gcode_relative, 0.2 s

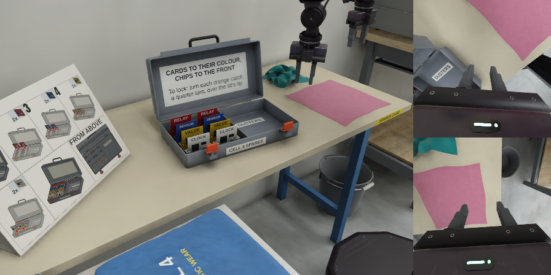R 503 -121 188, 0 -1 -100, 4 -100 1, 60. L 412 228 143, 0 0 -100, -75 -66 0, 33. Base. Camera -406 1101 638, 73 -44 -53, -52 -86 0

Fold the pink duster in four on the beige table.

T1 G91 G1 X13.8 Y4.6 Z-23.5 A0.1 B0.2 C0.4 S56.0
T2 G91 G1 X19.2 Y-21.9 Z-6.5 A0.1 B0.1 C7.1 S32.9
